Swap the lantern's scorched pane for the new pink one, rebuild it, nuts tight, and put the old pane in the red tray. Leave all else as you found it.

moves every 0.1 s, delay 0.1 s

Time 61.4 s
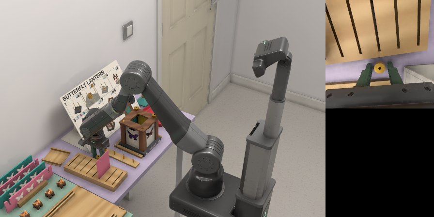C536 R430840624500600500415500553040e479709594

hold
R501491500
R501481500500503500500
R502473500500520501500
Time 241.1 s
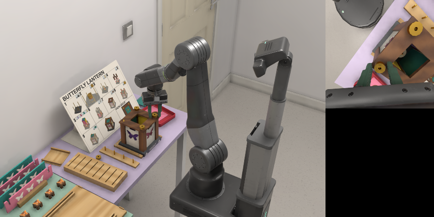C536 R495803657500600500405500469034e531684596

R501499499
R501500499500498500500
hold
hold
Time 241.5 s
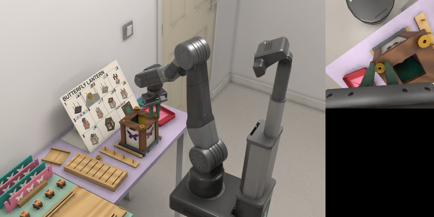C536 R495803657500600500413500451022e531684596

R501500499500525500500
R501500499500550500500
R501500499500557500500
R500500499500557500500
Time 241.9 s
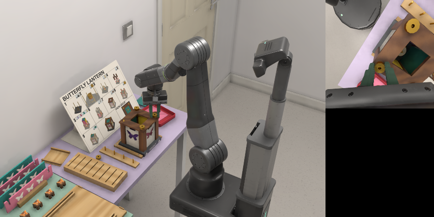C536 R495803657500600500400500497022e531684596

R500500499500558500500
R500500499500558500500
R500500499500558500500
R500500499500558501500
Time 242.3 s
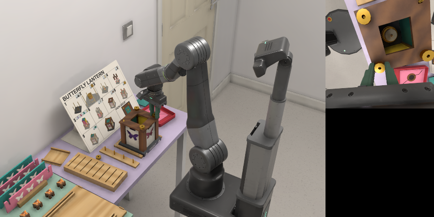C536 R495803657500600500434500575022e531684596

R500500500500558501500
R500500500500558500500
R500500500500558500500
R500500500500558501500
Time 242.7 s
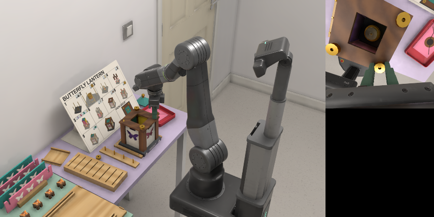C536 R495803657500600500517500599022e531684596

R500500500500558501500
R500500500500558500500
R500500500500558500500
R500500500500558500500
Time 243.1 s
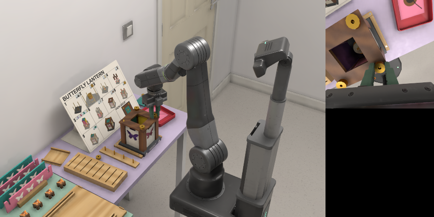C536 R495803657500600500587500549022e531684596

R500500500500558500500
R500500500500557500500
R501500500500557500500
R501500500501558500500
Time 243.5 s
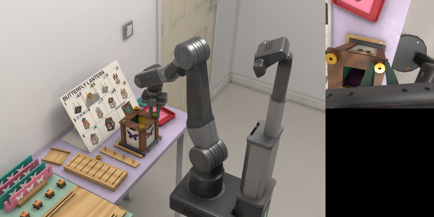C536 R495803657500600500593500464022e530684596

R501500500501558500500
R501500500500558500500
R501500500500558501500
R501500500501558501500
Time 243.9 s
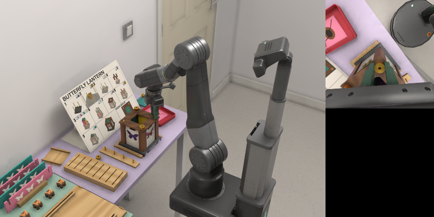C536 R495803657500600500531500405022e530684596

R501500500500558500500
R501500500500554500512
R501500500500533500500
R501500499500511500500
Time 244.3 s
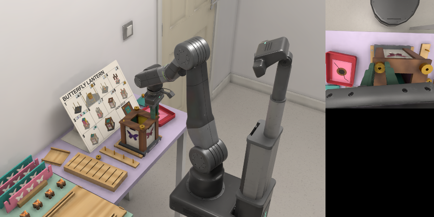C536 R495803657500600500452500412024e531684596

hold
R500499499500496500500
R500500500500478500500
R500500500501459500500
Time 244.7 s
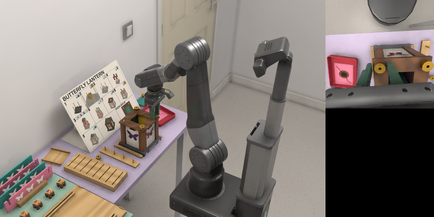C536 R495803657500600500455500411034e531684596

R500500499501450500500
R501499499500449500500
R501499499500449500500
R500500499500449500500
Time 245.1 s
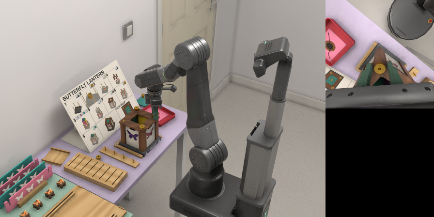C536 R495803657500600500528500404034e531684596

R500500499500449499500
R500500500500449499500
R500500500500449500500
R500500499500449500500
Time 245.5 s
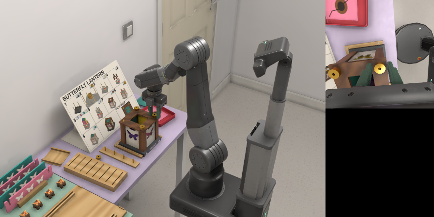C536 R495803657500600500587500451034e530684596

R501499499500449500500
R501499499500452500466
R500500500500470500500
R500500500
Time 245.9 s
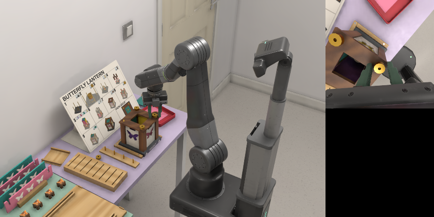C536 R495803657500600500598500521034e531684596

hold
R501499499500500500500
hold
R501499499500504500500
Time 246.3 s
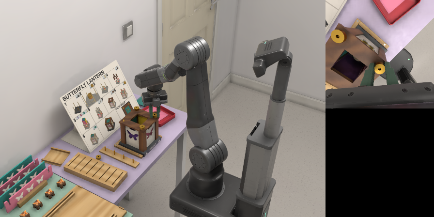C536 R495803657500600500597500525022e530684596

R501499499500525500500
R501499499500547500500
R501499499500556500500
R500499499500557500500
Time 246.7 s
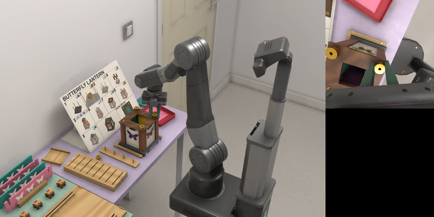C536 R495803657500600500597500477022e530684596

R500499499500558500500
R500499499500558500500
R500499499500558501500
R500500499500558501500
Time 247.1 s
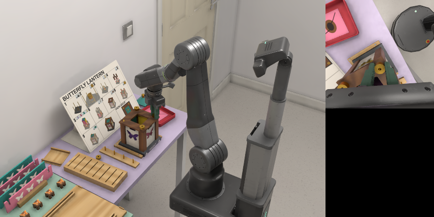C536 R495803657501600500544500410022e530684596

R500500499500558500500
R500500500500555500500
R500500500500534500500
R500500500500512500500
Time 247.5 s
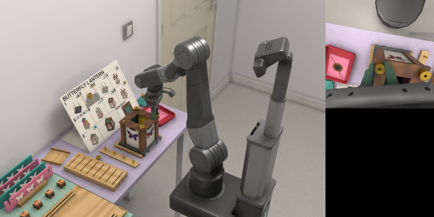C536 R495803657500600500465500406022e530684596

hold
hold
R500500500500501500518
hold
hold
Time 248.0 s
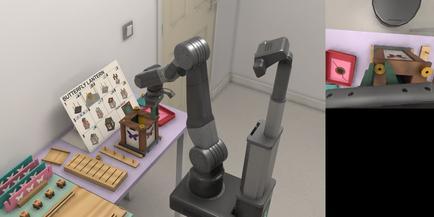C536 R495803657501600500461500408022e530684596

hold
R500498499
R500490499
R500482499500497501500
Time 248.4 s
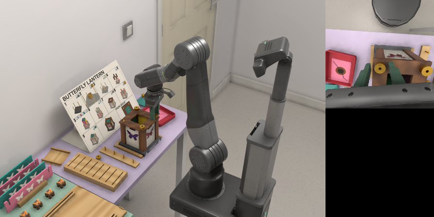C536 R495803657501600500461500408040e530684596

R496474497500480500500
R490469494501462500500
R480472489500452500500
R473477485500448500500
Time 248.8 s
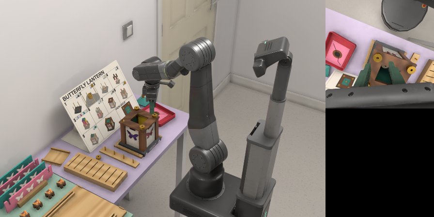C536 R492791655500600500499500400040e535682591

R467485483500446500500
R465493482500446500500
R463499482500446500500
R463503481500446500500
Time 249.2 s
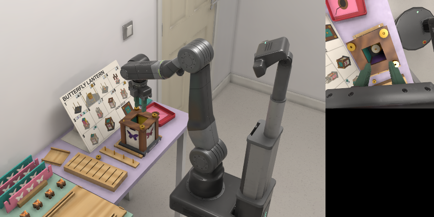C536 R477786648500600501573500432040e533682588

R464508481499447500500
R465511482499447500500
R465514483500446500500
R466517483500446500500
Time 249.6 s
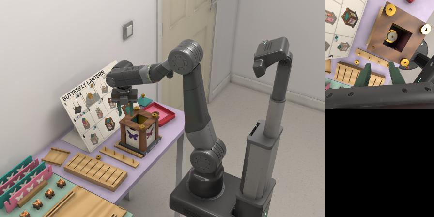C536 R461790639501600500600499507040e525684589

R468519484500446501500
R470522484500447501500
R471524485500447500500
R473527486500446500500
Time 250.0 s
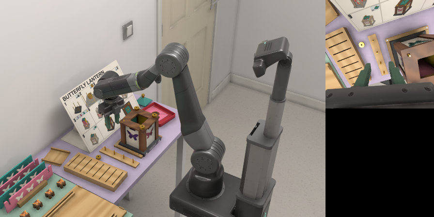C536 R447799632500600501562499578040e513688590

R476530487500446500500
R478531489500446500500
R481533490500446501500
R484536491499447501500
